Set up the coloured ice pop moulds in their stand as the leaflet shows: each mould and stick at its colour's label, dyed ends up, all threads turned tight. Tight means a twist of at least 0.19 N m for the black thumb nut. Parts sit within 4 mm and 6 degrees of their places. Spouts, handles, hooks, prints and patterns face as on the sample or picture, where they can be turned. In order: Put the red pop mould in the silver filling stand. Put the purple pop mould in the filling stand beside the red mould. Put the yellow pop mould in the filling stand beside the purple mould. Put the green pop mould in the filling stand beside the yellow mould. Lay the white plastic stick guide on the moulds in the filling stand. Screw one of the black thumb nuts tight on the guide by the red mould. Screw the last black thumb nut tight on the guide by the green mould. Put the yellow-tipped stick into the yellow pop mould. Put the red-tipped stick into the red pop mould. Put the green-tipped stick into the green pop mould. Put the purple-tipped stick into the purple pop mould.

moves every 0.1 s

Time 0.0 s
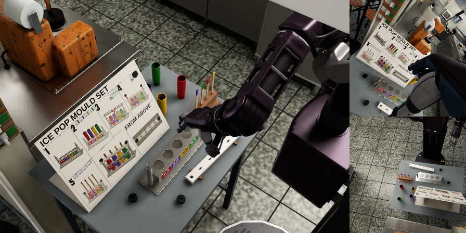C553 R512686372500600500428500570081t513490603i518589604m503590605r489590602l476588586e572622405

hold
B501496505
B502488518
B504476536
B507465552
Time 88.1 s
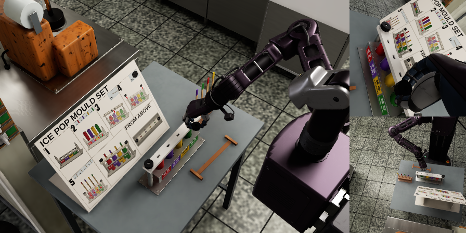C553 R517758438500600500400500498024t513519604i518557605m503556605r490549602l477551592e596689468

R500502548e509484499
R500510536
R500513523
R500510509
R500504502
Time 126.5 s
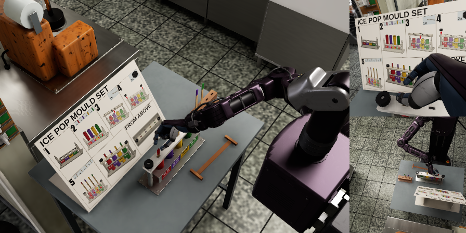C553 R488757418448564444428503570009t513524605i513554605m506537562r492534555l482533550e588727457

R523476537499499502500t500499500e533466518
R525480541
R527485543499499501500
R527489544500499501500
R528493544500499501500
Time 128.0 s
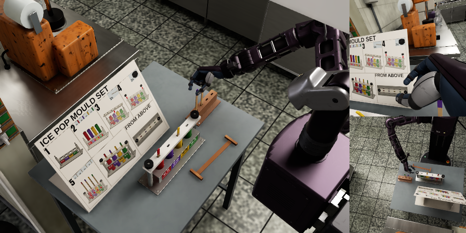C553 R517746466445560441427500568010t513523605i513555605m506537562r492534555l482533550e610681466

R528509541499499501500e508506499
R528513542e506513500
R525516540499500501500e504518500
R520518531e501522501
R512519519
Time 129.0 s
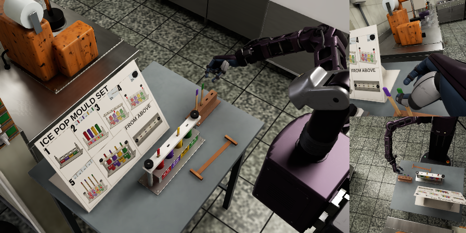C553 R532757489445558440426500567010t513523605i513555605m506537562r492534555l482533550e612692466

R493502497500499500500
R487506495500498500500e492510501
R484511494e490514501
R487514495500499500500t500506500i500496500e490517501
R491514496
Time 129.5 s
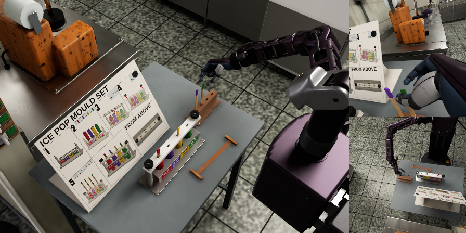C553 R527761487446557438425500566009t513524605i513554605m506537562r492534555l482533550e608697466

R497512498i500496500
R500507498t500505500i501495500
Rt500505500
Rt500505500i501495500
R499499499t500505500i500495500
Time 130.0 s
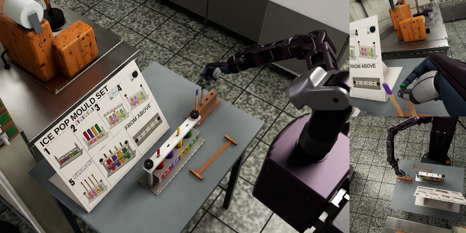C553 R526765487446557438425500566000t513532605i514547605m506537562r492534555l482533550e607699466

Rt500505500i500495500
Rt500503499i500497499
Rt500503498i501497498m500500499r500500499l500500499
R500494499i501497498m500500498r500500498
R500485499i500500499l500500498
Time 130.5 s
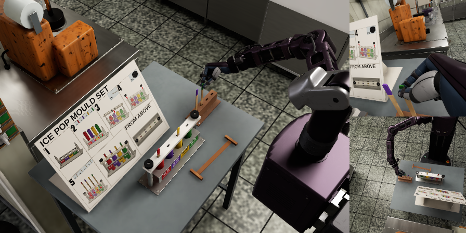C553 R526764487446557438425500566000t513532605i514544606m506537561r492534554l482533549e607699466

R500473499500501501500i500501499m500500498
R499462498500502502500e518484498
R493455495501505505500
R484455491501509509500
R478457483500511511500
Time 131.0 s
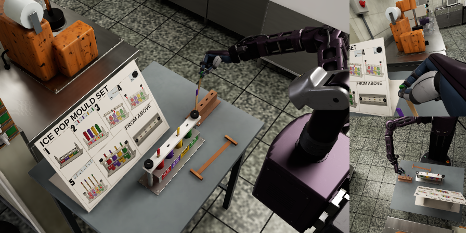C553 R523746485438554443430495571000t512532605i514544606m506537559r492534553l482533548e615692465

R478461474499510510500
R481465466500507507500
R484469460
R487473455500500500500
R489478452500497496500
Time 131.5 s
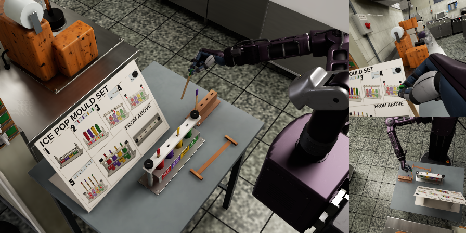C553 R513728469428547449438489578000t512532605i514544606m506537559r492534553l482533548e622692463

R492487451500493493500
R493496451500490491500
R496505459499491490500
R497512473500492492500
R499513486500495495500
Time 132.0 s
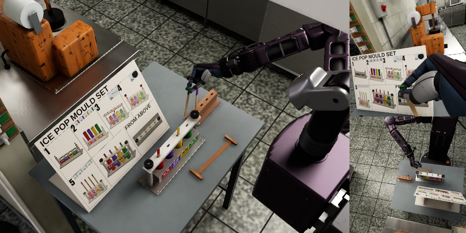C553 R511728448442556441428498569000t512532605i514544606m506537559r492534553l482533548e616683464

hold
R500502498500499499500t502505499i500500499r500500499
R499500499
hold
hold
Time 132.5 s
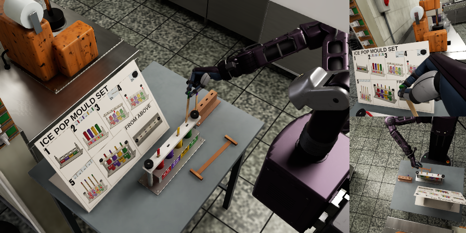C553 R511730447445557440426500567000t513532605i514544606m506537559r492534552l482533548e615682465

R499502499498501498500
R499504499496503496500
R498505499496502497500
R499505499
R500507499
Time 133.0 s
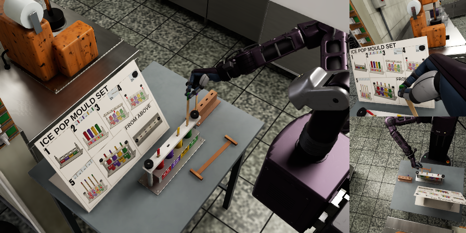C553 R510732447446557438428506569000t513532605i514544606m506537559r492534552l482533548e613682465

R500508499
R500506499
hold
hold
R499495499
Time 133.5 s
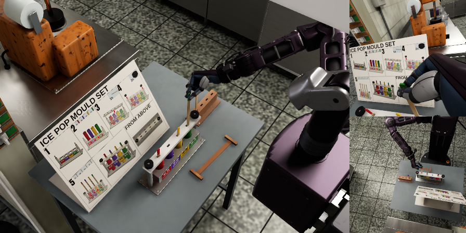C553 R511734447445556438428505569000t514532605i514544606m506537559r492534552l482533548e613684465

R499490499
R499491499
R500496498
hold
hold
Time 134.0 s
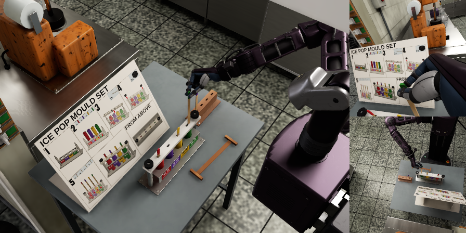C553 R511731447446557438428505569000t514532605i514544606m506537559r492534552l482533548e613682465

Rt499505499i500500499
R499501499501499500500
R498502498501495502500
R498503498501494503500
R499505498
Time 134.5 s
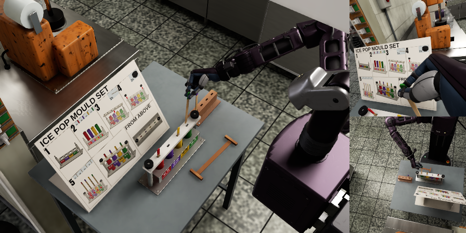C553 R510732447448556436424503565000t513532605i514544606m506537559r492534552l482533548e612681465

R500506498
R500508499
R500507499
R500505499
hold
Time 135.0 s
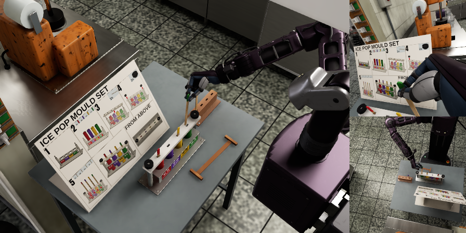C553 R510735446448556436424502564000t513532605i514544606m506537559r492534552l482533548e612684466

hold
R499495499
R499489499
R499490498
R499495498
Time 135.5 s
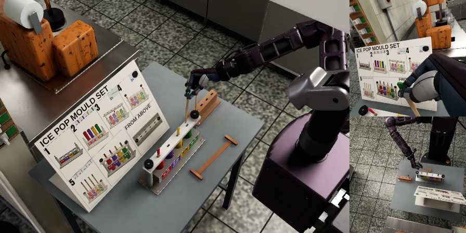C553 R510732446448556436424503565000t513532605i514544606m506537559r492534552l482533548e612682465

hold
hold
hold
R501502500499500498500
R502504501497500497500
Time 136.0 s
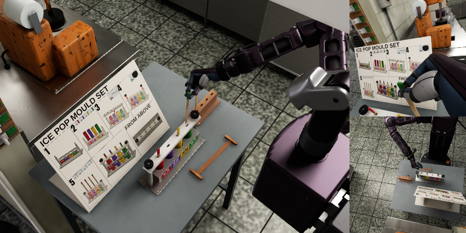C553 R511732447449556435424505564000t513532605i514544606m506537559r492534552l482533548e612681465

R501505501
R500506499
R500508498
R500508499
R500505499
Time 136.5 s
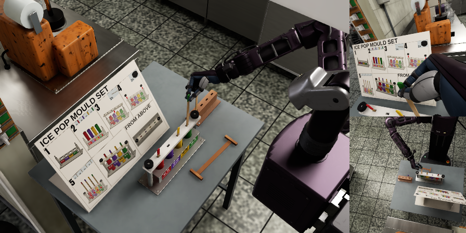C553 R511736447449555434424507564000t513532605i514544606m506537559r492534552l482533548e611682466

R500502499
hold
hold
hold
R499510499500501500500
R499522498
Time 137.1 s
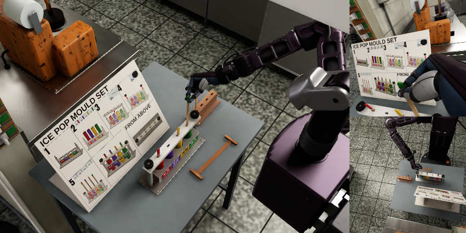C553 R511738447449555435424506565000t513532605i514545606m506537559r492534552l482533548e611684466

R500532499500502500500
R501535499
R501537499
R500537498
R499532498
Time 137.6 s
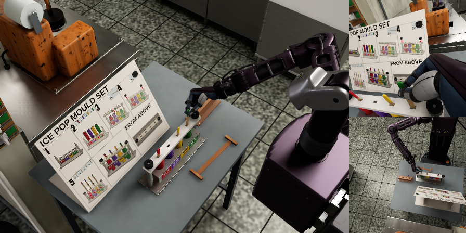C553 R511757447448555435425507566000t512532605i514545606m506537559r492534552l482533548e611701465

R500525499
R500517499
R500512499
R500507499
hold
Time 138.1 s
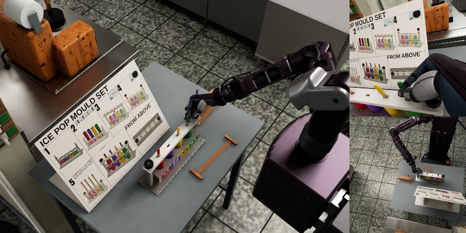C553 R511763447448555435425506566000t512533605i514545606m506537559r492534552l482533547e610708464

hold
hold
Rt500502499i500499500
Rt500499500i500501500
Rt500498500i500502500
Rt500496500i499504500
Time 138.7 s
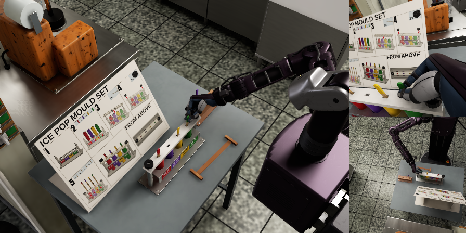C553 R511764447448556435425506566000t512530605i514544606m506537559r492534552l483533547e610708464

Rt500491500i498512500m500500501r500500501l500500501
Rt500491499i498514499m500500502r500500502l500500502
Rt500496499i499508498
Ri500502499m500500502l500500502
Rt500502500r499500502l499500503
hold
Ri500499500
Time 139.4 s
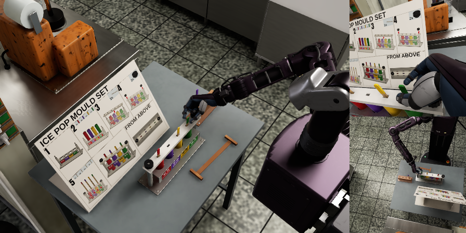C553 R511763447448556435425506566009t512524604i513555605m506537562r492534555l483533550e611708464

hold
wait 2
R499490500501501500500
R500480502502503501500t500499500i500501500
R504471509506507502500l500500499
R511468518510511502500
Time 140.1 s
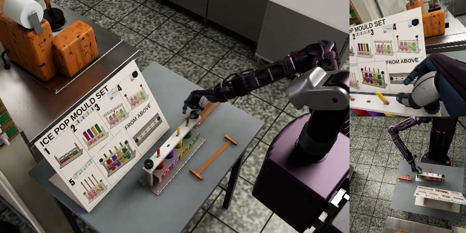C553 R511757449444558440429503570009t512524605i513555605m506537562r491534556l482533551e614707463

R516469530513512499500
R519475539514510496500
R519484542514505491500
R517495540513500487500e502469503
R514503536512497484500e493468506
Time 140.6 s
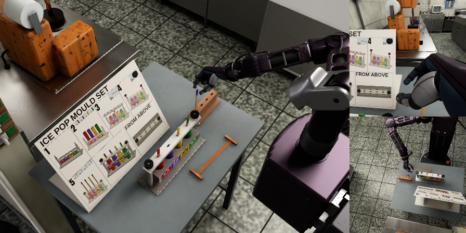C553 R521747468445575463437492577009t512524605i513555605m506537562r491534556l482533550e623696462

R511509529510495483500e488475506
R508514523509493483500
R506516518508492485500
R503515511507493488500e486495504
R501512506505495491500e489500503
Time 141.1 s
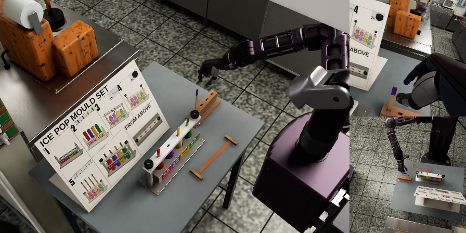C553 R526754480470591471428498569009t512524605i513555605m506537562r491534556l482533550e615687465

hold
R500502499501499498500
hold
hold
hold
R493503496500499500500
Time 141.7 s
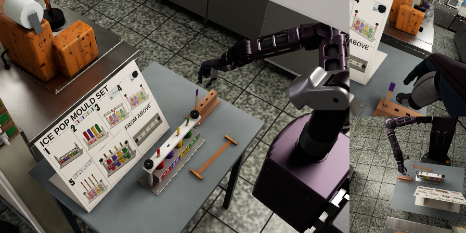C553 R526757481475593472426500567009t512524605i513555605m506537562r491534556l482533550e614687465

R487506494500498500500
R484511494500498500500
R486514495500498500500t500505500i500496500l501500500
R492514496
R497512497t500505500i500496500
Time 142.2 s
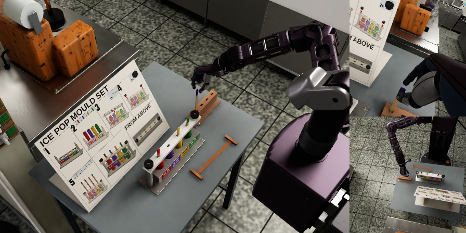C553 R520762479476593471424501565005t512527605i513553605m506537562r491534556l482533550e607690467

R500507498t500505500i500495500
Rt500505500
Rt500505500i500495500
Rt500505500i500495500
Rt500505500i501495500
